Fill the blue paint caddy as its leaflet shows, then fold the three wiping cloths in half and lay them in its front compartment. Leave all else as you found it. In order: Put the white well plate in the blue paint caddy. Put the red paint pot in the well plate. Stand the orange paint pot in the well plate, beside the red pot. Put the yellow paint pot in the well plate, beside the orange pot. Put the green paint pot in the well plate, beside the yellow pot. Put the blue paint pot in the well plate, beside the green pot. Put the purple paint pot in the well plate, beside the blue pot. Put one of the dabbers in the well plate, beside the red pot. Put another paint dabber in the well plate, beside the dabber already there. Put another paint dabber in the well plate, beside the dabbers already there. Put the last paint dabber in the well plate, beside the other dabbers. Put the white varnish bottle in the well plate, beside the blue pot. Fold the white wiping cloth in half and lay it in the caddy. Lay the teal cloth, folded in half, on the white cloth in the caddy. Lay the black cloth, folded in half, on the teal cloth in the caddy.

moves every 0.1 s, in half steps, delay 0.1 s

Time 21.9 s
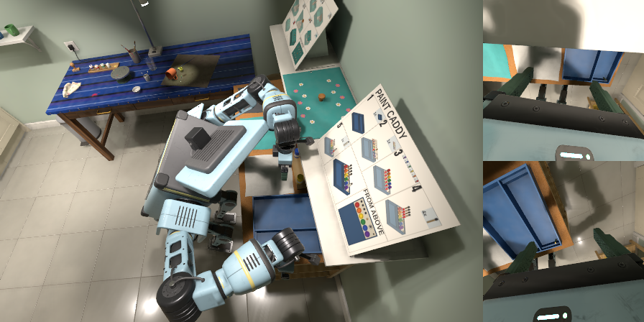C557 R512726293500600500489500401110e442667261 L519705376501600500489500401110e502670449

hold
E503492
E510470
E521439
E532406
E542378
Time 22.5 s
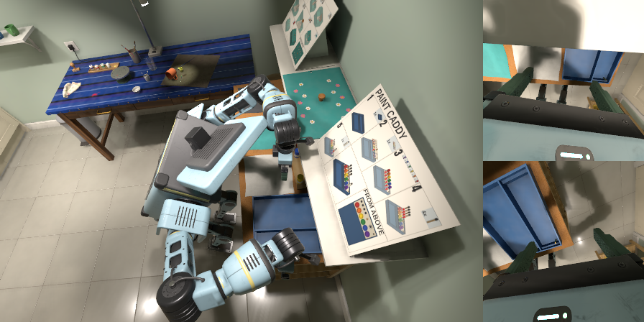C557 R512726293500600500489500401110e442667261 L519705376501600500489500401110e502670449

E549359
E552350
E551353
E546368
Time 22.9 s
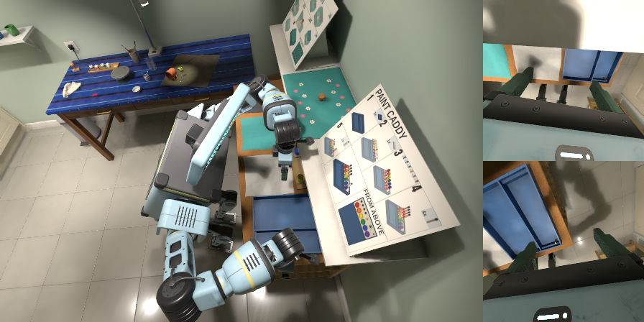C557 R512726293500600500489500401110e442667261 L519705376501600500489500401110e502670449

E537393
E525427
hold
hold
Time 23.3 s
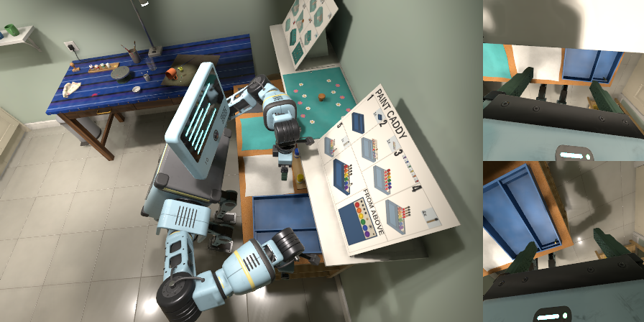C557 R512726293500600500489500401110e442667261 L519705376501600500489500401110e502670449

hold
hold
hold
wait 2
L498504511500500498500
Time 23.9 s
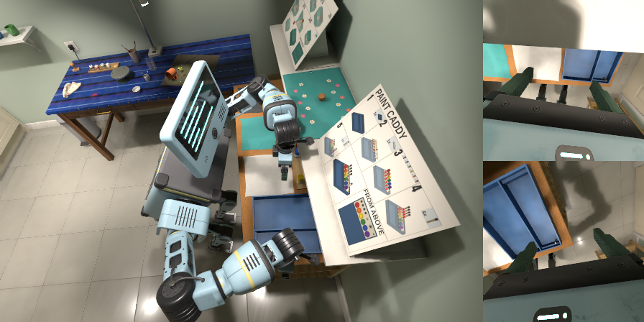C557 R512726293500600500489500401110e442667261 L519705376501600500489500401110e502670449

L495510524499500496500
L494516538499500494500
L492520551500500490500
L489526564499500488500
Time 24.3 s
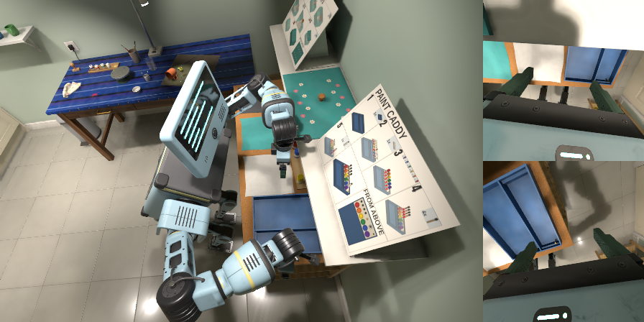C557 R512726293500600500489500401110e442667261 L518707380504600499489500401110e502671454

L485530575499500486500
L489532580499500486500e483512592
L491532582499500486500e478514589
L497534580499500488500e476520587
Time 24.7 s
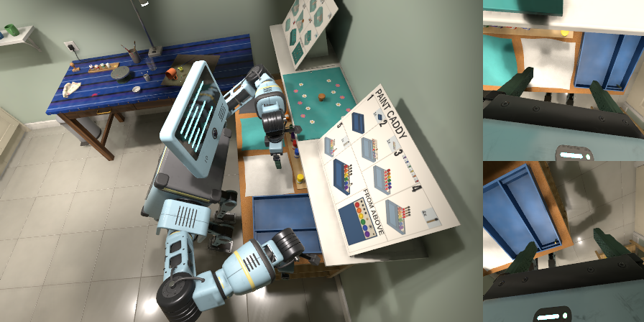C557 R512726293500600500489500401110e442667261 L516712394513599499489500401110e500673472

L501534580499500488500e483540583
L505534581500500490500e485554583
L509534582500500490500
L511534581500500490500
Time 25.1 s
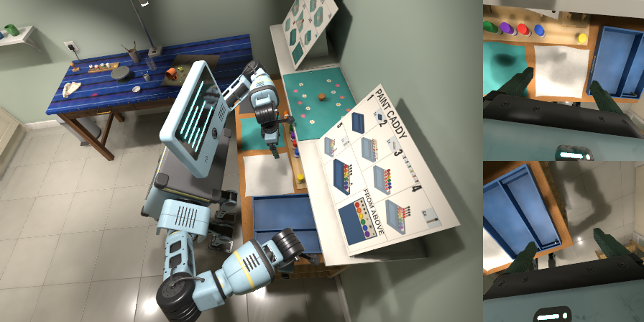C557 R512726293500600500489500401110e442667261 L516720413523597497489500401110e496681490

L509534580499500488500
L509534580497500488500
L509534580498500490500
L509534582500500490500
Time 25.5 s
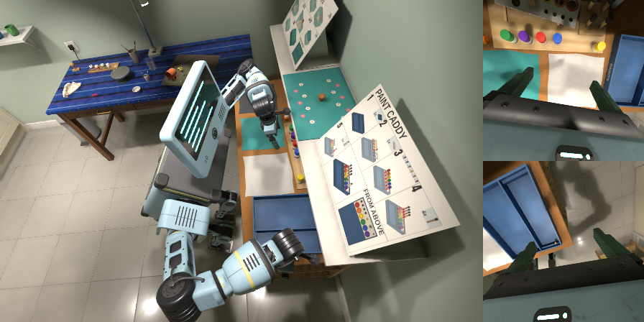C557 R512726293500600500489500401110e442667261 L518728430532595496489500401110e487691507

L509532578499500488500
L509528570500500490500
L506524556500500492500
L505518542501500494500
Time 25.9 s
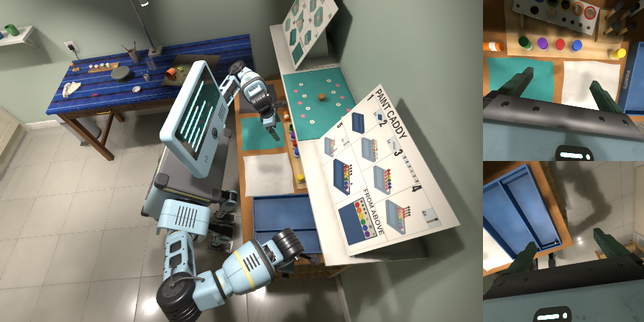C557 R512726293500600500489500401110e442667261 L520734445538592495489500401110e473701520

L504512530499500496500
L503506516500500498500
hold
hold
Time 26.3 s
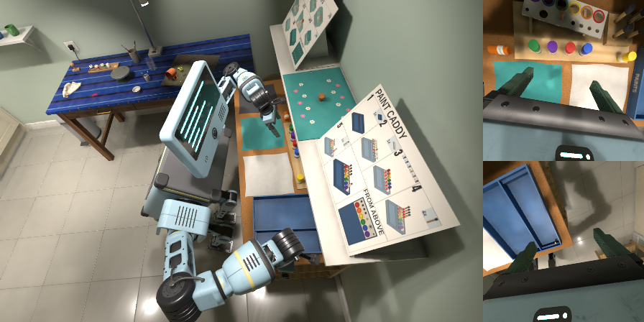C557 R512726293500600500489500401110e442667261 L521738454542591495489500401110e466706525

E501501
E506517
E515545
E525580
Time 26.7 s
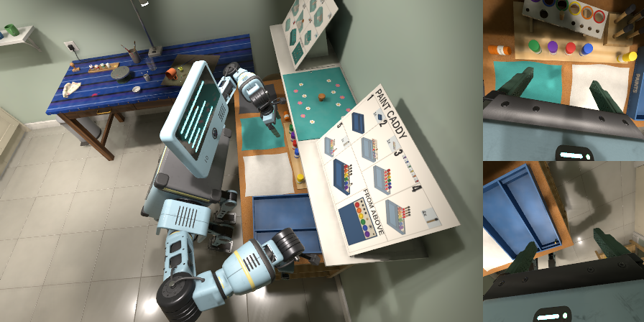C557 R512726293500600500489500401110e442667261 L521738454542591495489500401110e466706525

E535611
E541631
E543637
E540627
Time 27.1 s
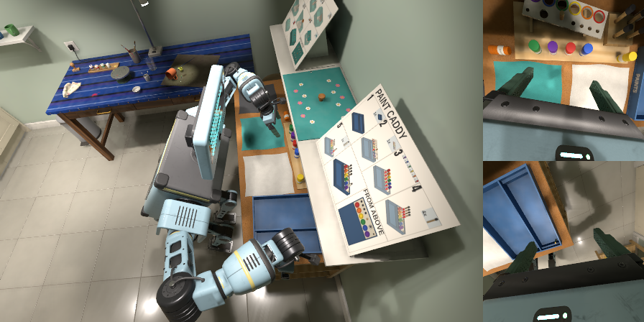C557 R512726293500600500489500401110e442667261 L521738454542591495489500401110e466706524

E533603
E522568
hold
hold
